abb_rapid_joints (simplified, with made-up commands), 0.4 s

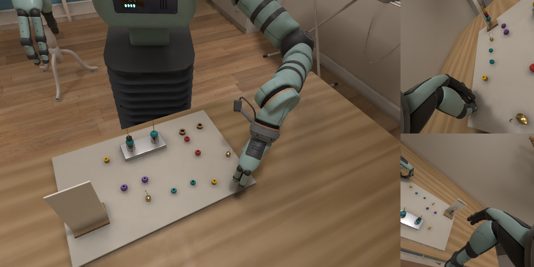R joints 106 78 -64 129 -130 105 -136, 435 -169 1135, 0 0 -100, 100 0 0, 81, tips 13 -10 103, 18 89 104, 3 90 105. L joints 54 51 -39 88 81 -72 28, 604 210 884, 0 0 -100, -87 50 0, 7, tips 13 -29 104, 20 -48 105, 5 -50 106. Torso joints 230. Camera 895 31 1401, -63 14 -76, 13 99 8
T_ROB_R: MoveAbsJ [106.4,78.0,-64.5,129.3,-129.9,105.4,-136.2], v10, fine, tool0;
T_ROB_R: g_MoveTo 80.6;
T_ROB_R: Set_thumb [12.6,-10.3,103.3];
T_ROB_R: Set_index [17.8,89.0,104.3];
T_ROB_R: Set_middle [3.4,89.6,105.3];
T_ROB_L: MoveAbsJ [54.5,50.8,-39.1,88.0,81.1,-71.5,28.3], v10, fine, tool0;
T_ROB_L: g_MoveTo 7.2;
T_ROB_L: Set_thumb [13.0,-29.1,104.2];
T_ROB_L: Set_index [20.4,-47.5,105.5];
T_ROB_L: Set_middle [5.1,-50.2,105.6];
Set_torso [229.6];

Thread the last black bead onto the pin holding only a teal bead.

T_ROB_L: MoveAbsJ [57.6,50.2,-42.3,101.4,78.5,-80.2,47.2], v300, fine, tool0;
T_ROB_L: g_MoveTo 0.0;
T_ROB_L: Set_thumb [13.6,-34.0,103.1];
T_ROB_L: Set_index [19.6,-45.2,105.0];
T_ROB_L: Set_middle [5.1,-47.5,104.5];
